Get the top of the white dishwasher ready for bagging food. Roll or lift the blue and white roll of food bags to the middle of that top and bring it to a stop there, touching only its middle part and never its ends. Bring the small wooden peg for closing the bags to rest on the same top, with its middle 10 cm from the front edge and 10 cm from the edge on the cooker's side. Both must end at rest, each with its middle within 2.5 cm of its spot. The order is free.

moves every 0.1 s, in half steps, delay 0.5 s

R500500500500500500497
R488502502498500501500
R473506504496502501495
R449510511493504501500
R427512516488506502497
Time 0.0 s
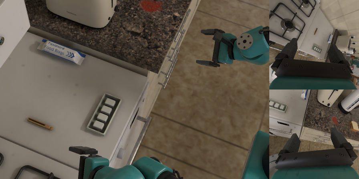C559 R576785464423550540513452587094 L478759344438564546507446584094

R410518517486506501500
R406518518485506504497
R404518519485506504500
R404518519485506504497
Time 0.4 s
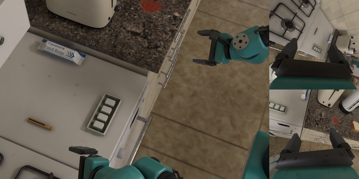C559 R572785465423551539514454587088 L478759344438564546507446584094

R403520517484508503500
R403520517486508501497
R403522517487506503500
R404522519485506504497
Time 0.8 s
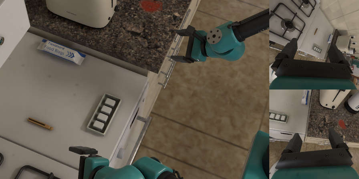C559 R553789468424554537519464591082 L478759344438564546507446584094

R403524520485506504500
R404522519489506506497
R404522519492504506500
R404522519491504505500
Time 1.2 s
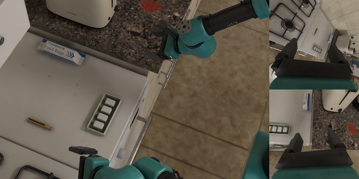C559 R532793472426557535525474593076 L478759344438564546507446584094

R404524519491504505500
R403524520492504506500
R403526520492504506500
R404526519492504506500
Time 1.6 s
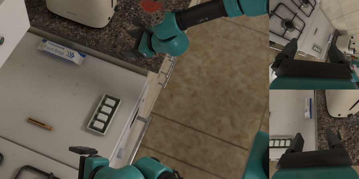C559 R511799476425557533530484594070 L478759344438564546507446584094

R406526518494504505500
R410524519493504504500
R426520517493502504500
R446514513495502504500
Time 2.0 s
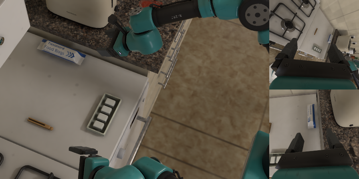C559 R492803479424557532533490594070 L478759344438564546507446584094

R468508508
R485504504500500503500
hold
hold
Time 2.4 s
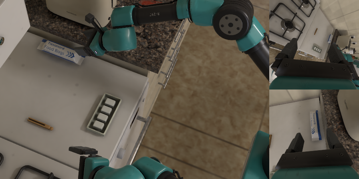C559 R470810483424557531537498593070 L478759344438564546507446584094

R497504500
R488518505503500495500
R476536509505502491500
R466552515508502488500
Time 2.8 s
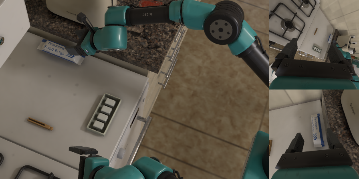C559 R464811484423556531537500593070 L478759344438564546507446584094

R463562518510502487500
R468560518507502489500
R474550516
R479544515
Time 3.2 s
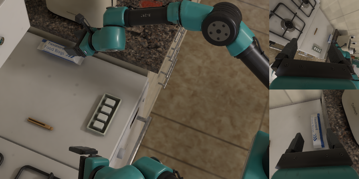C559 R462813485424557531537498593070 L478759344438564546507446584094

R480540514
R488526510
R497512505
R498502501
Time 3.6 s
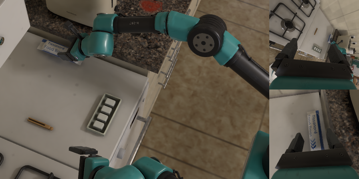C559 R454826489430562536538490592070 L478759344438564546507446584094

hold
R500500500
hold
R500500500500500500460
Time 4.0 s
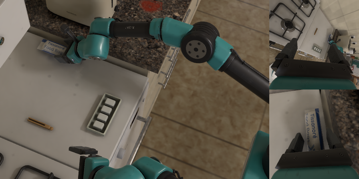C559 R451833491430562536538490592070 L478759344438564546507446584094

R500500500500500500460
R500500500500500500460
R500500500500500500460
R500500500500500500460
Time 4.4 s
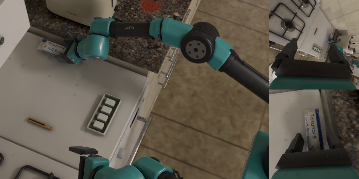C559 R451834491430561536538490592070 L478759344438564546507446584094

R500500500500500500490
R500500500500500500490
R500500500500500500490
hold
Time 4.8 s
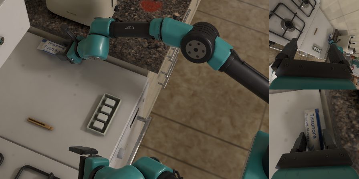C559 R451834491430561536538490592049 L478759344438564546507446584094

hold
hold
hold
R500482497
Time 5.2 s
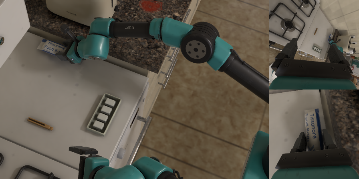C559 R451834491430561536538490592049 L478759344438564546507446584094

R498464491
R496458467
R495470440
R491482417
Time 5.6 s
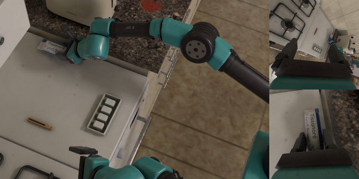C559 R451834491430561536538490592049 L478759344438564546507446584094

R491494410
R490500402
R490500402
R490500402
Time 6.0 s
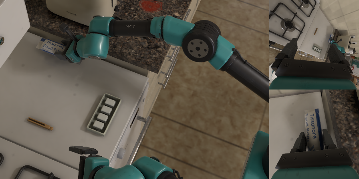C559 R451828486430561536538490592049 L478759344438564546507446584094

R492500405
R493508423
R495518440
R496530464
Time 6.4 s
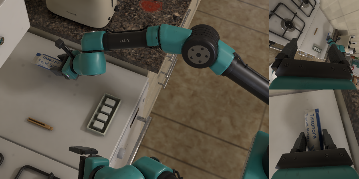C559 R449826469430561536538490592049 L478759344438564546507446584094

R499532483
R500526497
R500512500
hold
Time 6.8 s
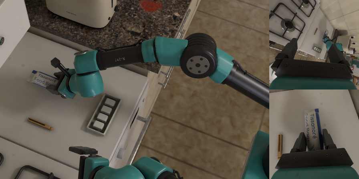C559 R447828448430561536538490592049 L478759344438564546507446584094

hold
R500502500500500500531
hold
hold
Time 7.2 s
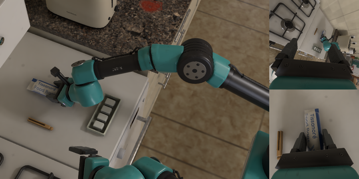C559 R447834444430561536538490592049 L478759344438564546507446584094

hold
hold
hold
hold
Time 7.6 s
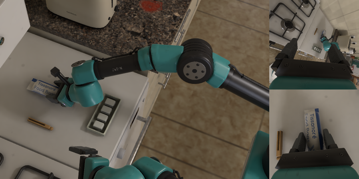C559 R447834444430561536538489592058 L478759344438564546507446584094

hold
R507480496
R514458491
R516436479
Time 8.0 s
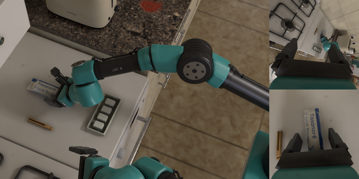C559 R447834444430561536538490592080 L478759344438564546507446584094

R516434463498500501485
R509444436495500504500
R501468413494498505475
R496482397492498506500
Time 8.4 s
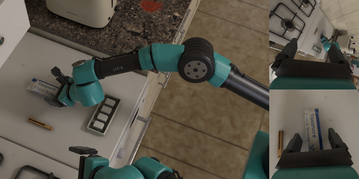C559 R448831444430561536538490592080 L478759344438564546507446584094

R493488400491498508487
R491496417492498506500
R493496441495500504500
R497498468
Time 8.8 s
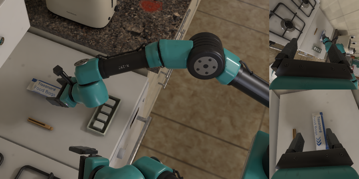C559 R451819433429561535538492592064 L478759344438564546507446584094

R500500487
hold
hold
hold
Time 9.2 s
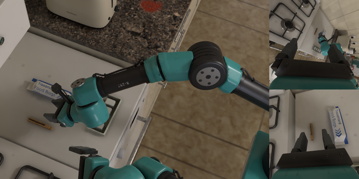C559 R450817414425559530537499593046 L478759344438564546507446584094

R488514505
R476528509499500498500
R466544515497500497500
R460550517497500497500
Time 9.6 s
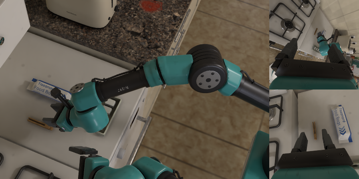C559 R450817411425559530537500593046 L478759344438564546507446584094

R462556513
R466552509
R476542502
R483536498
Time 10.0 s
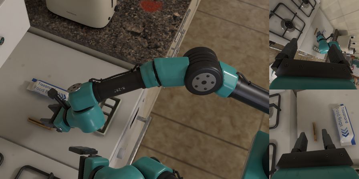C559 R447820412426560530537500593046 L478759344438564546507446584094

R490528498
R497524500
R500514500
R500510500
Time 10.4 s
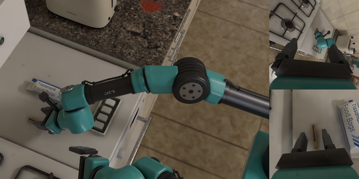C559 R439831415427561529538500593046 L478759344438564546507446584094

R500506500
hold
hold
R502500499500500500460
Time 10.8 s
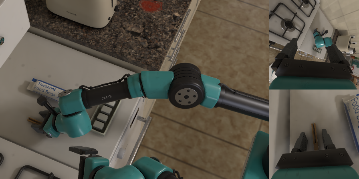C559 R437837415426561529537500593046 L478759344438564546507446584094

R500500500500500500460
R500500500500500500460
R500500500500500500466
hold
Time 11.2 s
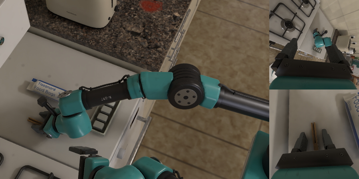C559 R437839415426561529537500593046 L478759344438564546507446584094

hold
hold
hold
hold
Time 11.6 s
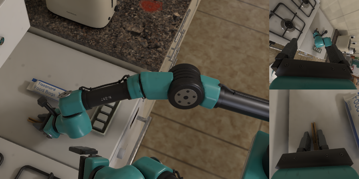C559 R437839415426561529537500593020 L478759344438564546507446584094

hold
R504480505
R509460508
R525448503
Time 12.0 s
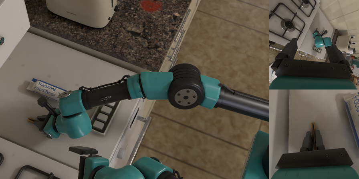C559 R437839415426561529537500593013 L478759344438564546507446584094

R545452492
R569466477
R586488463
R595496455
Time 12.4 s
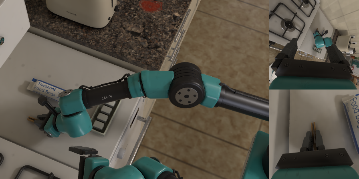C559 R437836415426561530537500593013 L478759344438564546507446584094

R597500454
R595506455
R586512460
R561524471
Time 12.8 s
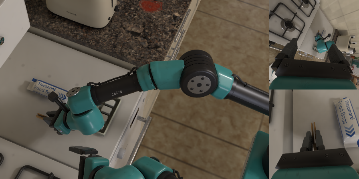C559 R449828412426560529537501593013 L478759344438564546507446584094

R539536481
R518544490
R509544495
R504532499
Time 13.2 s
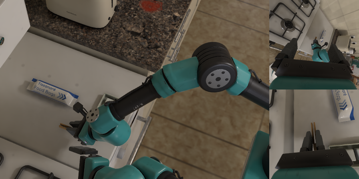C559 R470828403426561529537501593013 L478759344438564546507446584094

R502516499
R500504500
hold
hold
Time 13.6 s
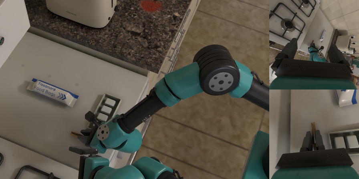C559 R477836400426561529537500593013 L478759344438564546507446584094

hold
R500500500500500500521
hold
hold
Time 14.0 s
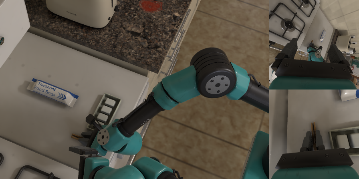C559 R477839400426561530537500593013 L478759344438564546507446584094

hold
hold
hold
R500490500
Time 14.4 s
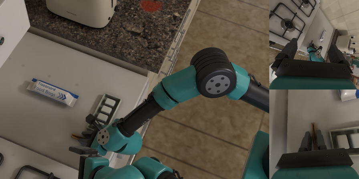C559 R477839400426561530537500593023 L478759344438564546507446584094

R503470500
R509448508500500500504
R515432521
R523434543500500500510
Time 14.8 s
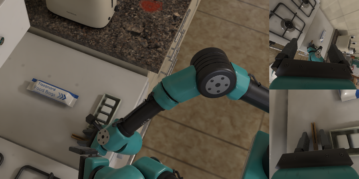C559 R477839400426561530537500593034 L478759344438564546507446584094

R532444567
R534454583500500500512
R537458589
R538460588501500502512
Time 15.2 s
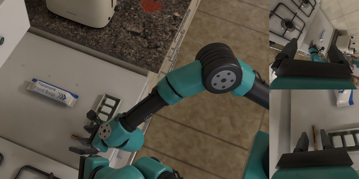C559 R479831401426561530537500593038 L478759344438564546507446584094

R537460586
R537462586500500500512
R537462589500500500500
R535462587501500502512
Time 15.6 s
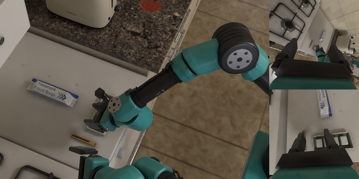C559 R485819416426561530537500593059 L478759344438564546507446584094

R537462586
R531468573500502500506
R524474558
R515484534500500500500
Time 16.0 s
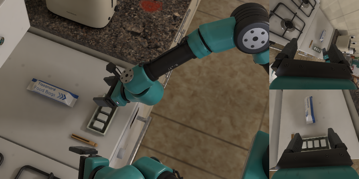C559 R493810435426560530537500593079 L478759344438564546507446584094

hold
hold
hold
R500500500
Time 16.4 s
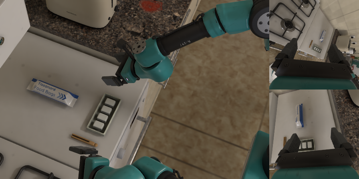C559 R500803452425559530538500593094 L478759344438564546507446584094

hold
hold
hold
hold
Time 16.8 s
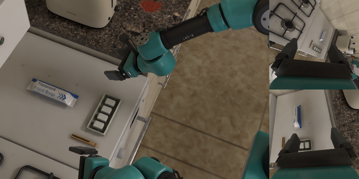C559 R502802455425559530537500593094 L478759344438564546507446584094

hold
hold
hold
hold
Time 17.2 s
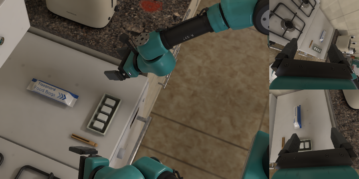C559 R502802455425559530537500593094 L478759344438564546507446584094

hold
hold
hold
hold
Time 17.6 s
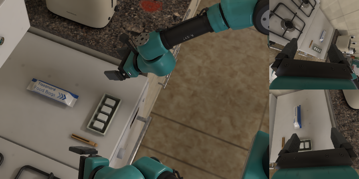C559 R502802455425559530537500593094 L478759344438564546507446584094

hold
hold
hold
hold
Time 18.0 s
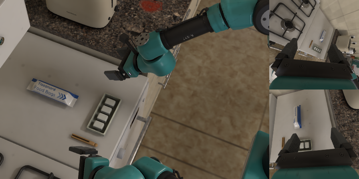C559 R502802455425559530537500593094 L478759344438564546507446584094

done
